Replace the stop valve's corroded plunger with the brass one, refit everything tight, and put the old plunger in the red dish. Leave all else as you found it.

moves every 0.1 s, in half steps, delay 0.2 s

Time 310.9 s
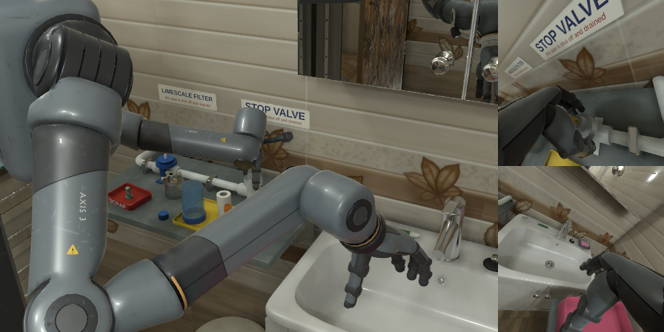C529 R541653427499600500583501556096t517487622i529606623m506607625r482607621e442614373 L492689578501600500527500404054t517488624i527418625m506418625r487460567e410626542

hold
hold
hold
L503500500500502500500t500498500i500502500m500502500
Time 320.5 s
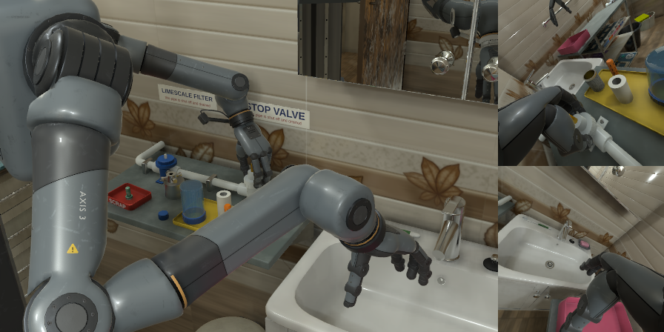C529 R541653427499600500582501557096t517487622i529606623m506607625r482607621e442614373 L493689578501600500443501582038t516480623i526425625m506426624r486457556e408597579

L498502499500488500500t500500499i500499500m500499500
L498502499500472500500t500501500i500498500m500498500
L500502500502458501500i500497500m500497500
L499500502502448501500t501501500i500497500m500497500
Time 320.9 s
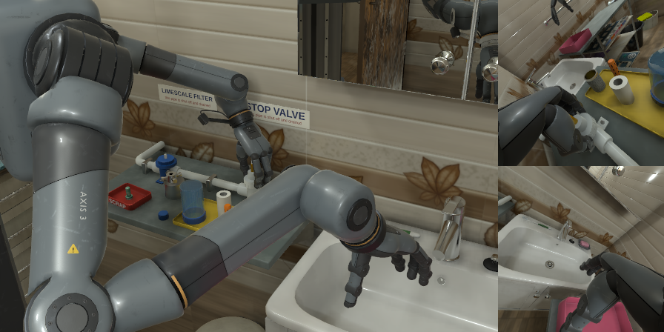C529 R541653427499600500582501557096t517487622i529606623m506607625r482607621e442614373 L493689578501600500440501580041t515482624i526425625m506426624r486457556e407597579

L499500502501442498500t501507500i501493500m500493500r500501503e459480519
L500500500500440497500t501506500i500495500m500495500r500501505e462488513
L500500497500440497500r500501505e454516497
L501500496498442499500t501501500r500501505
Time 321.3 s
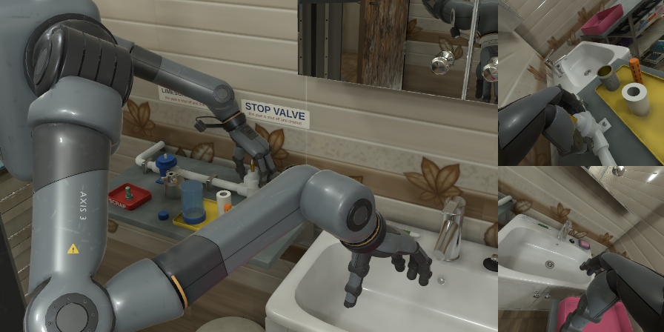C529 R541653427499600500583501556096t517487622i529606623m506607625r482607621e442614373 L493690578499600501415499552047t516485623i526421625m506422624r486458557e398595582

L501498498500442500500r500501505
L501500498501436498500r500501505
L501502498501422498500
L499502502501408498500
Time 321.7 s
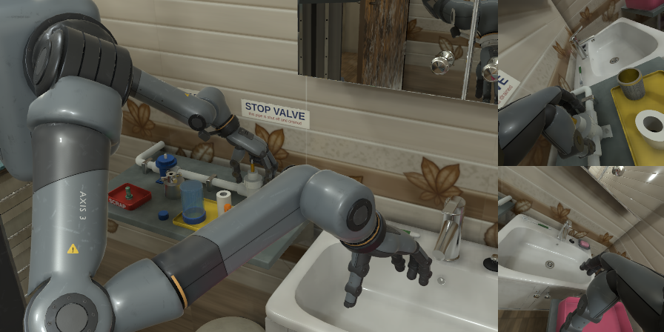C529 R541653427499600500582501557096t517487622i529606623m506607625r482607621e442614373 L493689577499600500401499510055t517489624i527418625m506418624r487459563e389601579

L498500503503398500500
L498500503503394500500
L498502503503392500500e551552416
L499502502502392501500
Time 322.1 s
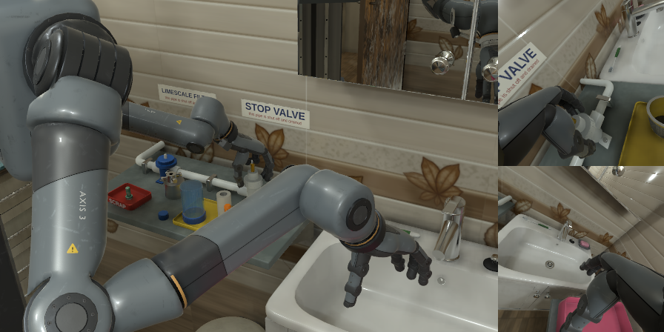C529 R541653427499600500583501557096t517487622i529606623m506607625r482607621e442614373 L493689577500600500415500447055t517489624i527418625m506418624r487460566e384620561

L500502503502394501500
R500500500 L500502500499394502500e597500455
L497502498499392502500e602478484
L497500500502400501500
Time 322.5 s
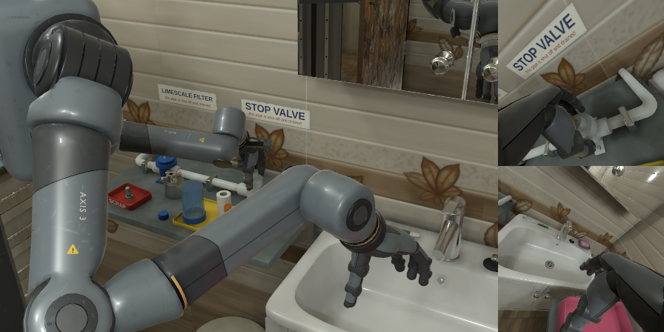C529 R541653427499600500583501557096t517487622i529606623m506607625r482607621e442614373 L493689578501600500480500402055t517489624i527418625m506418624r487460566e398629544

L497500500500438503500
hold
L497498500500496503500
hold
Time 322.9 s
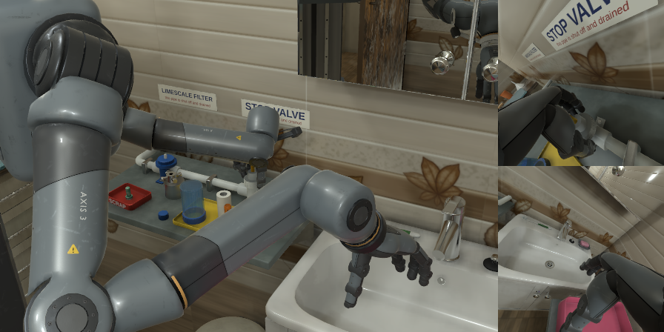C529 R541653427499600500583501556096t517487622i529606623m506607625r482607621e442614373 L493689578501600500545500411055t517489624i527418625m506418624r487460566e416625539

L498500499
hold
hold
L500500500500502500500t500495500i500505500m500505500
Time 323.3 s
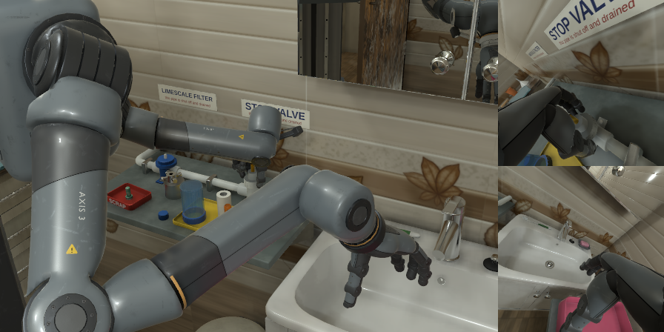C529 R541653427499600500583501556096t517487622i529606623m506607625r482607621e442614373 L492689578500600500547500412055t517489624i527418625m506418624r487460566e417624539

L500500500
L500500500500502500500t500495500m500505500
L500500500500504500500t500496500i500504500m500504500e495498509
L500500500500504500500t500497500m500502500
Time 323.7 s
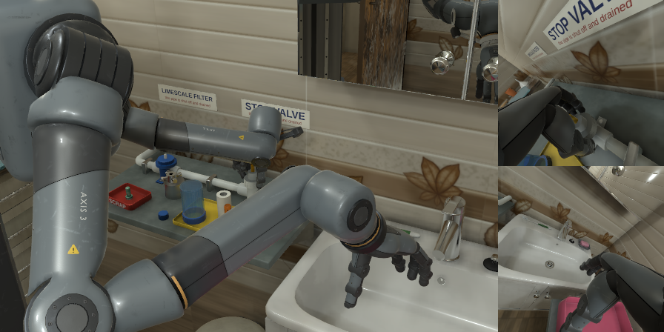C529 R541653427499600500582501557096t517487622i529606623m506607625r482607621e442614373 L492689578500600500546501411047t517485624i526422625m506422624r487460566e417624539

L499500502500508500500t500487498i499507499m500506499r500500498
L500500500500524500500t501478496i499511498m500510497r500500497
L500500500500546500500
L499500502500566500500t501483497r500500497
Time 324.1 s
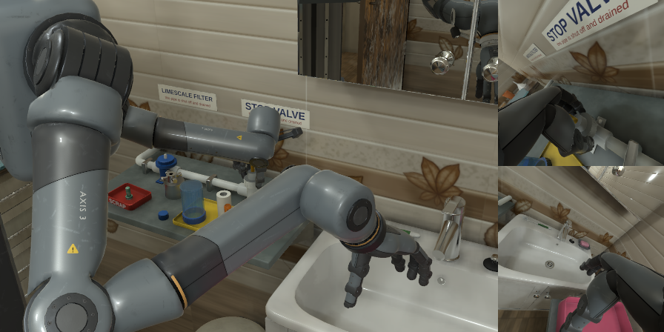C529 R541653427499600500582501557096t517487622i529606623m506607625r482607621e442614373 L493689578500600500542501409042t517483624i526424625m506425624r487460566e416624541

L499500502499580502500t501487498i499508499m500507499r500500497
L500500500499586502500t501491498i500506499m500505499e421496552
L500502500500586500500t501493499i500504499m500504499r500500497
L500502500498588499500t501495499m500503499
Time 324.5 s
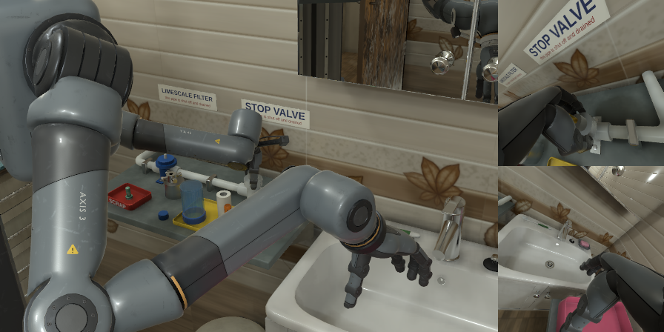C529 R541653427499600500582501557096t517487622i529606623m506607625r482607621e442614373 L492689578499600501497500400040t517481624i526425625m506426624r487460562e403627547

L501502498497588500500t501496500i500502500m500502500r500499498e443464562
L501502498499586502500r500499500
L501502498500586500500t499495500i500504500
L501502498498588499500
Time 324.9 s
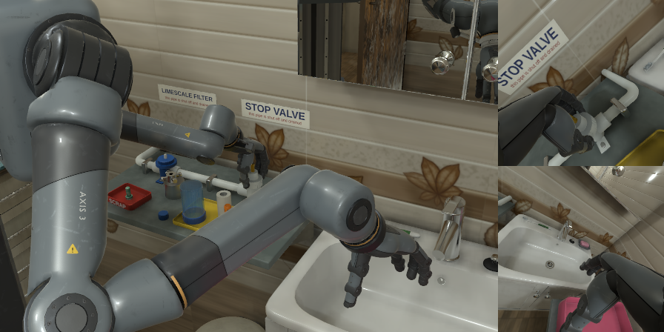C529 R541653427499600500582501557096t517487622i529606623m506607625r482607621e442614373 L492689578499600501435500424041t518482623i526425624m506426624r487459559e388622560

L501500498497582500500t498496499
L498500503500550500500t498497499i500502499e511446547
Lt497498499m500502499r500500501
Lt497498500i500499500r500500502
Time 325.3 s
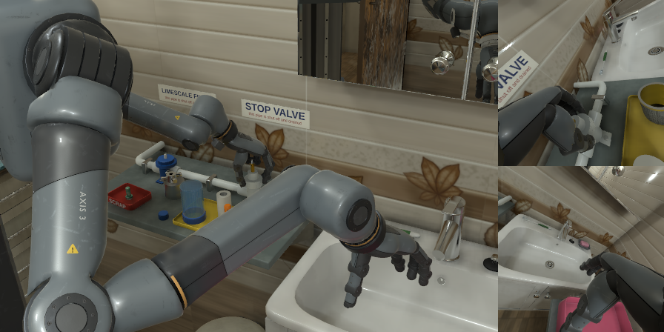C529 R541653427499600500583501556096t517487622i529606623m506607625r482607621e442614373 L493690577500600501402500479040t519482624i526426625m506425625r487459560e385609574

R499500502 L499498504t498495500i500502500m500503499
Lt499490499i500504500m500506499
L499500502t501480496i499510499m500511497r500500499
L499500502500502500500t502469491i499516497m500517495r500500498
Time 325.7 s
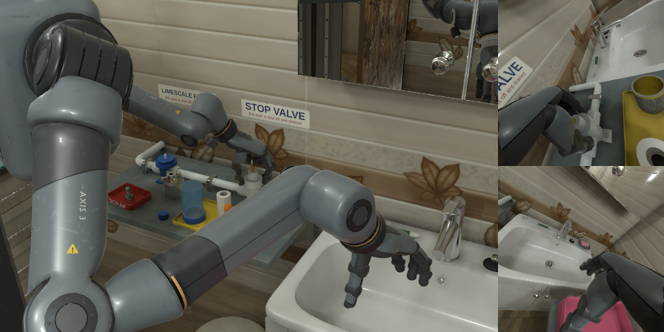C529 R541653427499600500583501556096t517487622i529606623m506607625r482607621e442614373 L493690578500600501401500486041t517482624i526425625m506425625r487459562e386606576

L499500502499508502500t503467490i499517496m500517494r500500497
L500500503499516502500t503466490i499518496m500519494
L500500500500534500500r500499497
R501500498 L501500498500550500500t501466489m500518494
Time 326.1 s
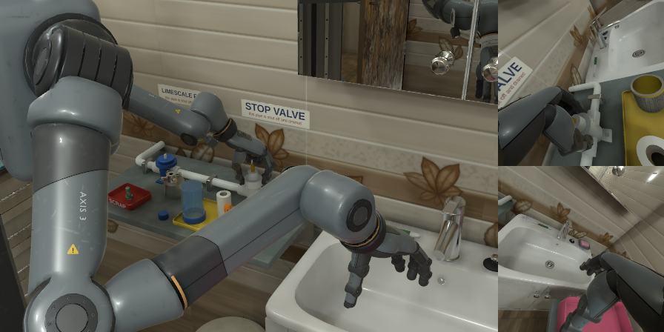C529 R541653427499600500583501556096t517487622i529606623m506607625r482607621e442614373 L493690578500600501401500488038t517480623i526426625m506426625r487459560e386605577

L501502498499554502500
R500500500 L499500502500548500500e565424531
L499500504500542500500e546456513
L499500502500538500500
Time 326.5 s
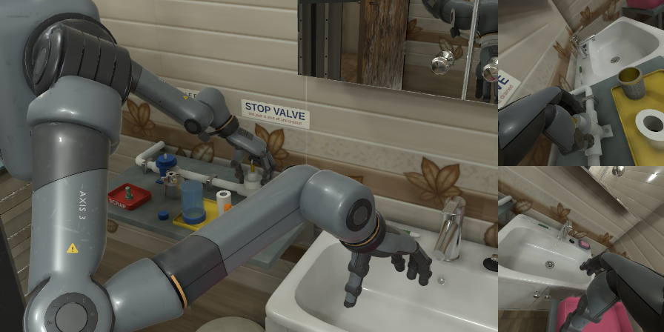C529 R541653427499600500582501557096t517487622i529606623m506607625r482607621e442614373 L493690578500600500402500520038t519480624i526426625m506427625r486458557e395592584

L500500497500526500500t495467489m500516494
R499498502 L500500497499514502500
Lt491467489
hold
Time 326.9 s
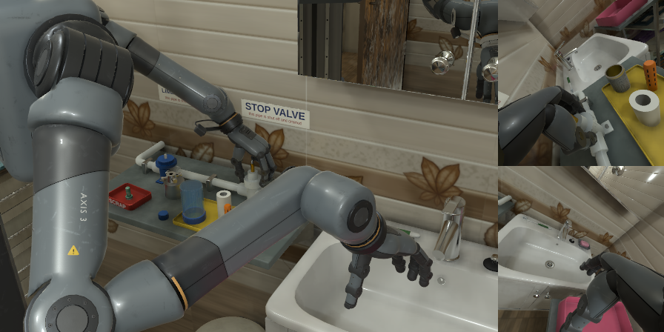C529 R541653427499600500583501556096t517487622i529606623m506607625r482607621e442614373 L493689578501600500410501543037t525480624i526426625m506428625r486458557e401587585

L498500499502506501500t490468490
L500502500502520501500
L500502500502538501500t490469490i499517496m500515495
L499502502500550500500
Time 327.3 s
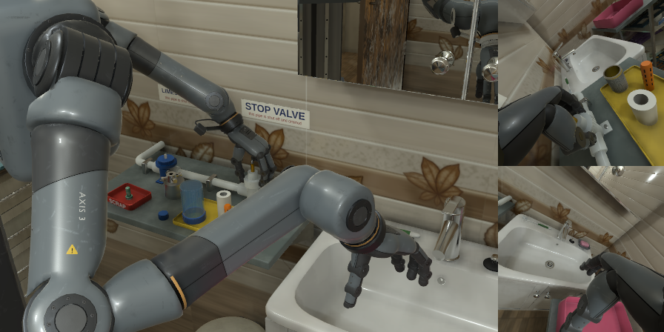C529 R541653427499600500583501556096t517487622i529606623m506607625r482607621e442614373 L493689578500600500411500545037t524480624i526426625m506427625r486458557e401588585

L500502500500552500500t488469490i499516496
L498502496499536502500
Lt496470490i499520495m500513495
Lt503473492i499520495m500511496
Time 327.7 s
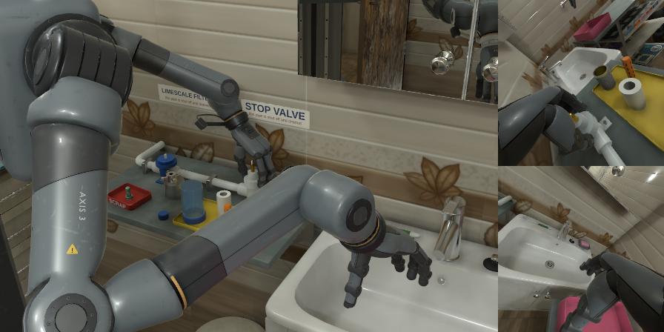C529 R541653427499600500583501556096t517487622i529606623m506607625r482607621e442614373 L493689579501600501428500569037t517480623i526424625m506429624r486458557e405592582

Lt507476494i499518496m500509497
Lt506482496i499514498m500507498
R497498500 L491500493t502494499i500505499m500502499
L491500493499502502500t499500500i500499500m500499500
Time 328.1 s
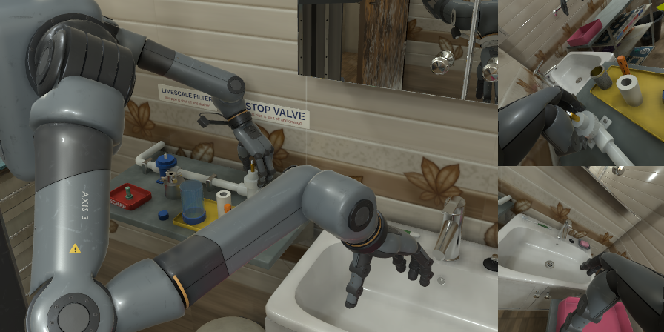C529 R542653427499600500583501556096t517487622i529606623m506607625r482607621e442614373 L494690579501600501432500573033t508477622i526425625m506431624r486458557e407593581

Lt499501500i500499500m500499500
L491496493t499501500i500499500m500498500
L492482494t500502500i500498500m500498500
L495464496500502500500t502506500i500495500m500495500r500501501
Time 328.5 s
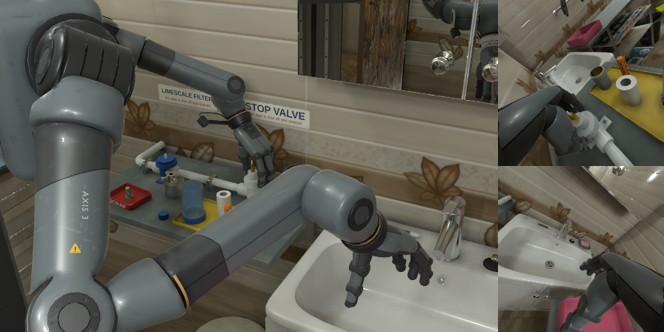C529 R542653428499600500583501556096t517487622i529606623m506607625r482607621e442614373 L494689578501600500432501573037t507479622i526423625m506429624r486458557e406593581

L500442497t506512500i501490499m500489499r500501505e485460522
L498426499t507516501i501486500m500484500r500502506
R500500497 L487416500499492502500t506513501i501488500m500486500r500502506
L473416505499484502500t504508500i501494500r500501505
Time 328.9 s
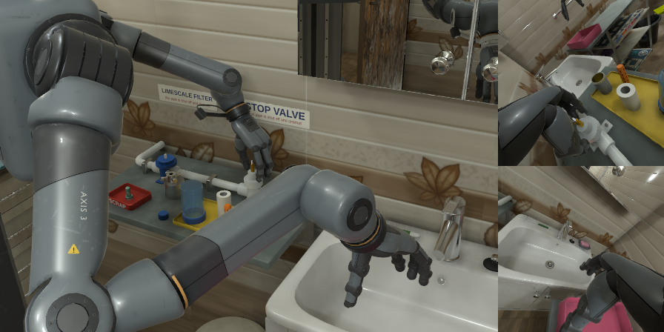C529 R541653428499600500582501557096t517487622i529606623m506607625r482607621e442614373 L493682578501600500433500574048t509485623i527418625m506423624r487458558e404588584

L443440511500482500500t503503500i500500499r500500504
L415474517500482500500i500502500
L404504518498480499500i500501500e418464504
L404520518498480499500e423466498
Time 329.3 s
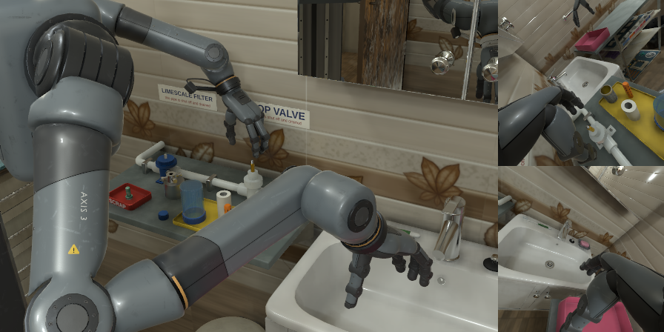C529 R541653427499600500582501557096t517487622i529606623m506607625r482607621e442614373 L486665579500600501426500567073t516498623i528408625m506409624r487460565e392576590

L404530518499480502500e434474493
L407532518499480502500e441474491
L408532516500480500500e443476488
L411536516500480500500
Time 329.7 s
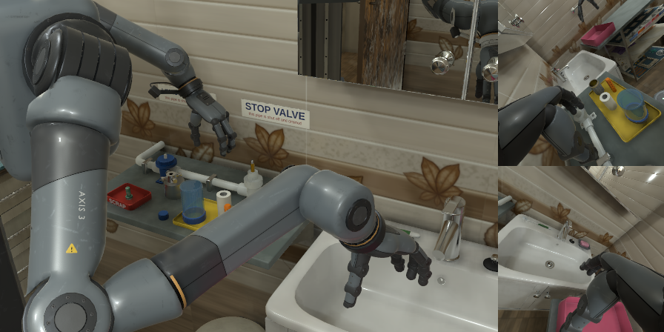C529 R541653427499600500582501557096t517487622i529606623m506607625r482607621e442614373 L462669584501600500415500553073t517498623i528409625m506409624r487460566e371567589

L424540516500482500500
L439542513500486500500
L463540509499488502500
L481536505499492502500
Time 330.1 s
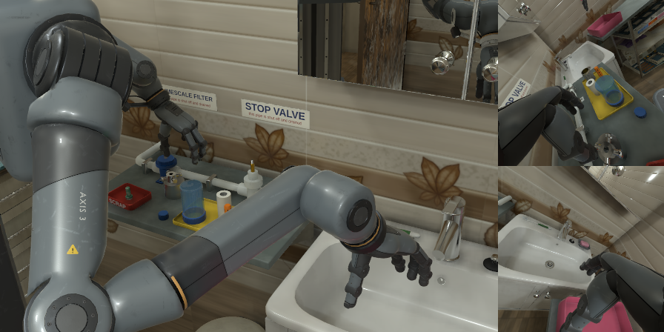C529 R541653427499600500582501557096t517487622i529606623m506607625r482607621e442614373 L444677588501600500409501541073t517498623i528409625m506409624r487460566e362565587

L493522499500496500500
hold
hold
hold
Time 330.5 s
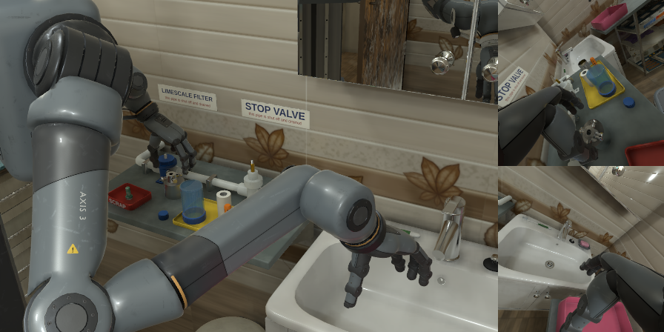C529 R541653427499600500583501557096t517487622i529606623m506607625r482607621e442614373 L440684589501600500407501536073t517498623i528409625m506409624r487460566e362568587

hold
hold
hold
hold
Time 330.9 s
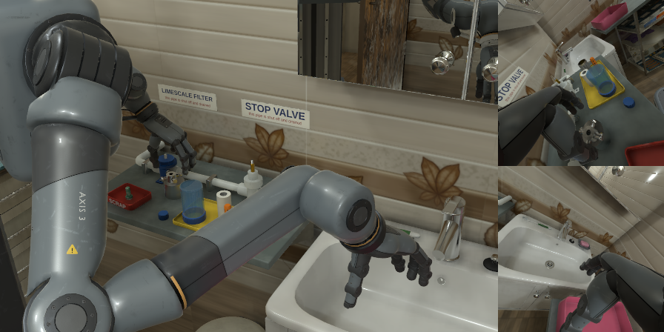C529 R541653427499600500583501556096t517487622i529606623m506607625r482607621e442614373 L440683588501600500407501536073t517498623i528409625m506409624r487460566e362568587

hold
L499498502
hold
hold
hold
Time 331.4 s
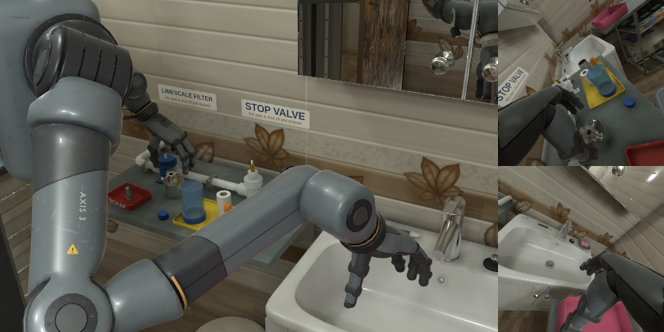C529 R541653427499600500583501556096t517487622i529606623m506607625r482607621e442614373 L440683589501600500407501536073t517498623i528409625m506409624r487460566e362567587

L496516505500496500500t500493500i499506500m500506500
L493528509500494500500t500488500i499512500m500511500
L493532505500494500500t500488500i499512500m500512500
L498528503500494500500t500491500i500504500m500504500r500500499
L500516500t500500501i500501500m500501500r500500501
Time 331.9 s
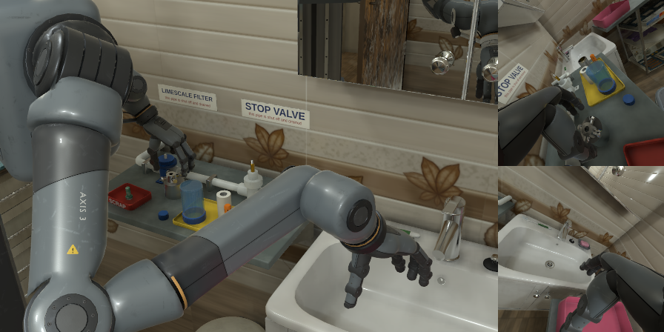C529 R541653427499600500583501557096t517487622i529606623m506607625r482607621e442614373 L439686590501600500406501533063t517493623i527414625m506414624r487460566e362570587

R500500500 Lt501500500i500501500m500501500r500500501
Lt501488499i499508500m500508499r500500499
L500500500t500499499i500502500m500502500r500500499
Lt500493500i500504500m500504500
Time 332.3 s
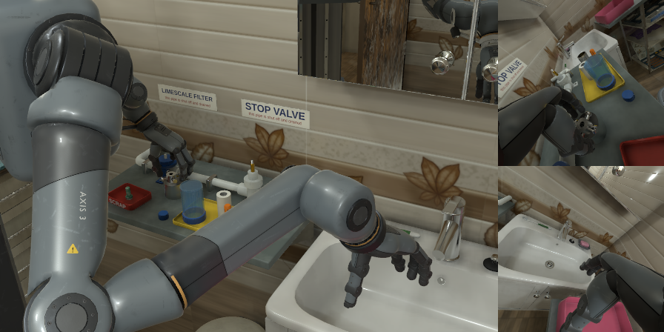C529 R541653427499600500582501557096t517487622i529606623m506607625r482607621e442614373 L439690590500600500405501531051t517487624i527420625m506420624r487460567e363572587

Lt499505500i500497500m500498501r500500501
hold
Li500498500
Lt500497500i500504500m500503500
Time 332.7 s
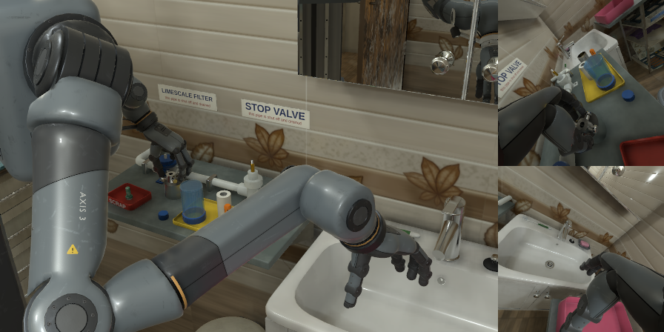C529 R541653427499600500582501557096t517487622i529606623m506607625r482607621e442614373 L439690590501600500405501531041t517481623i526424625m506423624r487460566e363572587

Lt500490500i499510500m500509500
Lt500488500i499512500m500512500
Lt500489500i499512500m500512500
Lt500501500i500503500m500503500
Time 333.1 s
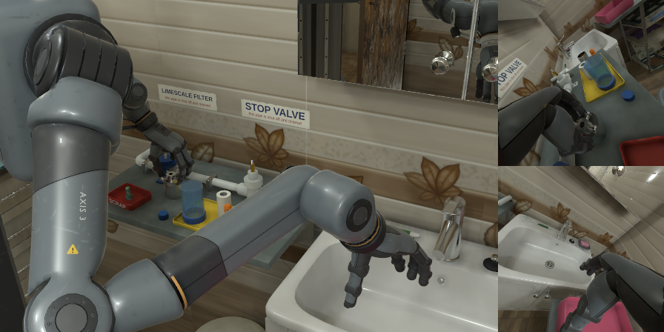C529 R541653427499600500583501557096t517487622i529606623m506607625r482607621e442614373 L439690590500600500405501531040t517481623i526426625m506425625r487460567e363572587

Lt501494498i500501499m500501498r500500499
Lt502487496i500503498m500503497r500500497
Lt502483496i500505498m500505497
Lr500500497
